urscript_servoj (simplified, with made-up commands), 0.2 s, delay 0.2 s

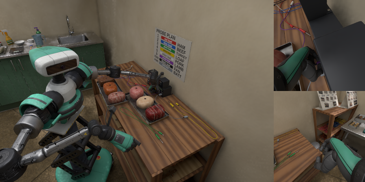R joints 107 75 -90 117 75 -54 82, 538 -213 239, 18 56 -81, 94 -35 -3, 11, tips 18 28 106, 18 66 107, 6 44 74, -10 40 66, -21 39 60. L joints 71 51 -63 57 53 -87 146, 602 510 21, 50 -7 -86, 61 -67 41, 0, tips 17 -36 106, 18 -57 108, 7 -45 62, -10 -44 56, -22 -42 51. Torso joints 265. Base. Camera 673 -717 905, -18 80 -57, 98 21 0
right: servoj([1.8642, 1.3118, -1.5770, 2.0487, 1.3084, -0.9435, 1.4301])
right: rq_move(225)
right: set_thumb([0.018, 0.028, 0.106])
right: set_index([0.018, 0.066, 0.107])
right: set_middle([0.006, 0.044, 0.074])
right: set_ring([-0.010, 0.040, 0.066])
right: set_little([-0.021, 0.039, 0.060])
left: servoj([1.2408, 0.8910, -1.1028, 0.9995, 0.9238, -1.5155, 2.5461])
left: rq_move(255)
left: set_thumb([0.017, -0.036, 0.106])
left: set_index([0.018, -0.057, 0.108])
left: set_middle([0.007, -0.045, 0.062])
left: set_ring([-0.010, -0.044, 0.056])
left: set_little([-0.022, -0.042, 0.051])
set_torso([0.265])
set_base([0.000, 0.000, 0.0000])

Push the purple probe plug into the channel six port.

right: servoj([1.8632, 1.3014, -1.5783, 2.0409, 1.3062, -0.9449, 1.4326])
right: set_ring([-0.010, 0.041, 0.066])
left: servoj([1.2664, 0.8420, -1.1044, 0.8948, 0.9102, -1.4921, 2.4990])
left: set_thumb([0.021, -0.060, 0.089])
left: set_index([0.024, -0.034, 0.090])
left: set_ring([-0.010, -0.044, 0.055])
left: set_little([-0.022, -0.042, 0.050])
set_base([0.000, 0.000, 0.0003])
